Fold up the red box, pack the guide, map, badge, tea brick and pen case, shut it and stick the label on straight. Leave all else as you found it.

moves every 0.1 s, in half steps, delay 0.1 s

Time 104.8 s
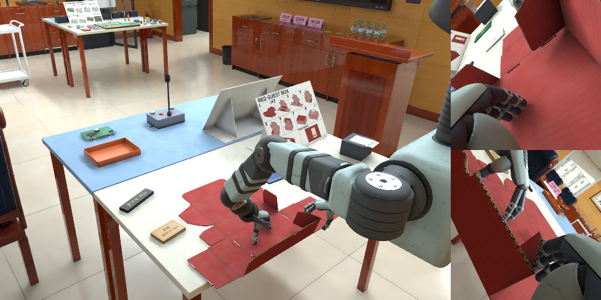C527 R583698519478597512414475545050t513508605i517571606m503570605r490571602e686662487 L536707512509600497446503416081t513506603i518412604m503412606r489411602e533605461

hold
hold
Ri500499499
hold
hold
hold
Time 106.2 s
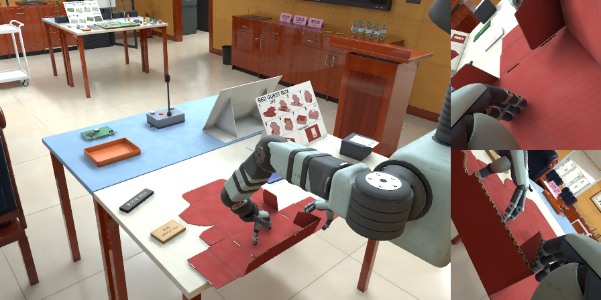C527 R583698519478597511414475545050t513508605i518571606m503570605r490571602e686662487 L536707512509600497446502416081t513507603i518412604m503412605r489411602e533605461

R537502527502494501500
R550500528502484504500 Lm497499502
R554498520502474507500
R555498516502468510500
R556498514504468511500
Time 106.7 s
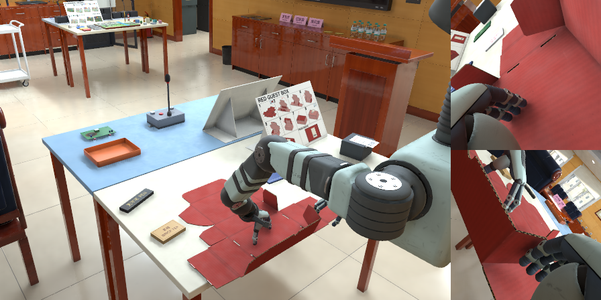C527 R593698524473596510410471533050t513508605i518571606m503570605r489571602e696652494 L536707512509600497446502416081t513506603i518412604m503412605r489411602e533605461

R563492512503466508500
R573486513500464506500e548420531
R583482514500464503500
R586478514499466502500
R585466521500468503500
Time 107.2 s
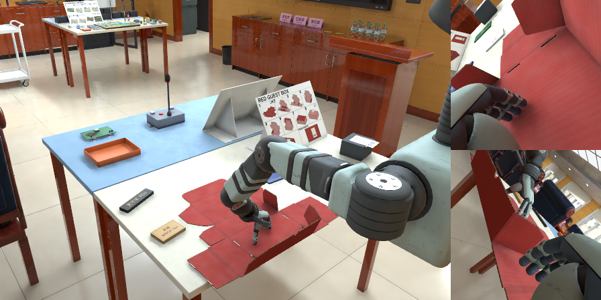C527 R612695527466594502406466503050t513508605i518571606m503570605r489571602e709632502 L536707512509600497446503416081t513507603i518412604m503412605r489411602e533605461

R574454527499472507500e523414517
R569442533498476511500e518442500
R561440537498480511500
R539460526499488507500
R514484512
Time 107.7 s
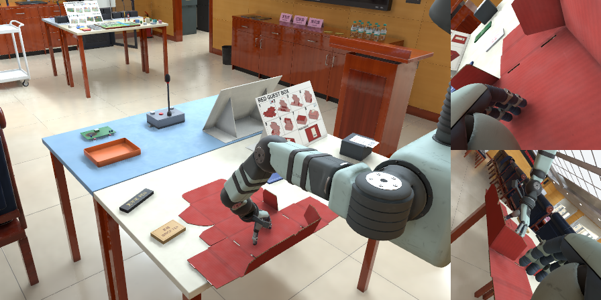C527 R630682534459591492411458483050t513508605i518571606m503570605r489571602e715612505 L536707512509600497446503416081t513507603i518412604m503412606r489411602e533605461

Lm496499500
hold
hold
hold
hold
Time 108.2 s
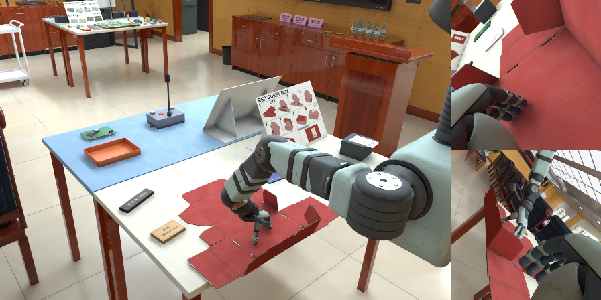C527 R631681534459591492411458483050t513508605i518571606m503570605r489571602e715612505 L536707512509600497446502416081t513507603i518412604m503412605r489411602e533605461

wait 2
Lm497499502
R499498504
R502498510
R506496521501502498500e496484510
R508496528503504497500e495476515
R505494534503504497500e493474518
R503492539504504498500e489474522
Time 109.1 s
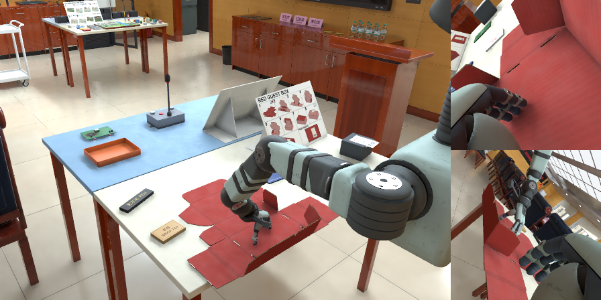C527 R632680538459591493410459483050t513508605i518571606m503570605r489571602e715609507 L536707512509600497446503416081t513507603i518412604m503412605r489411602e533605461

R499492544506502500500e484474528
R492492543506500500500e480476533
R483492541504498501500e476480537
R473492537503498503500e471488533
R464494532500496506500
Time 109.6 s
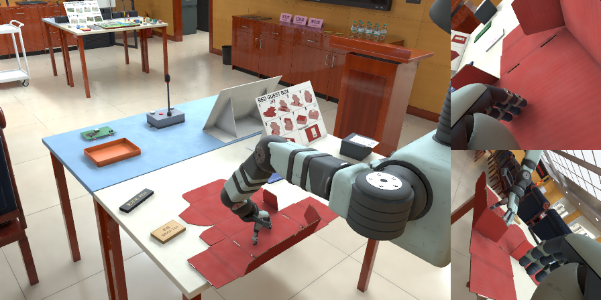C527 R631678549459591497410460483050t513508605i518571606m503570605r489571602e710603514 L536707512509600497446503416081t513507603i518412604m503412605r489411602e533605461

R457498526499494510500
R452502516498494511500e459506536 Lm497498501
R448506508497494513500e465522528 Le507510501
R448510502495494515500e468532522 Lt501498500e507510501
R451512495493494515500e469534518
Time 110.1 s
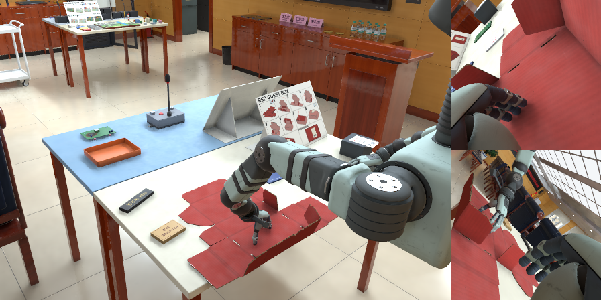C527 R620678555452588494415452479050t513508605i518571606m503570605r489571602e701604524 L536707512509600497446503416081t513507603i518412604m503412605r489411602e533605461

R454514489493496515500e471534515
R458514487493498515500e475534510 Lt500499500
R467512490492500512500e482530506
R475510489494500510500e483528504
R481508491495500509500e487524502 Lm497499500
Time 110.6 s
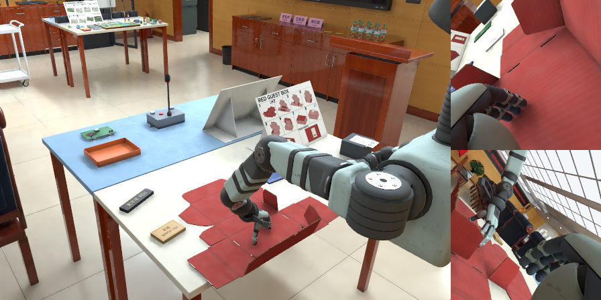C527 R609681552441580487423440480050t513508605i518571606m503570605r489571602e694613527 L536707512509600497446503416081t513506603i518412604m504412605r489411602e533605461

R485506493496500507500e492518501
R493504496
hold
hold
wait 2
Lm497499502
